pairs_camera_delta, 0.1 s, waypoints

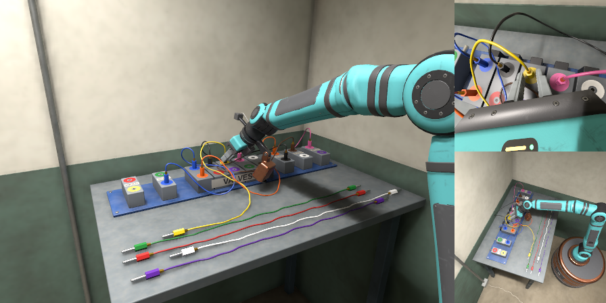R 1 21 1091, -55 55 63, 61 -25 75, 24. Base. Camera 452, 0 -95 -32

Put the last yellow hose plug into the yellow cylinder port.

position x=+9 y=-41 z=-24 rotation rx=+2.4 ry=-5.1 rz=-4.8 | base forward=+0 left=+0 turn_left=+0.1
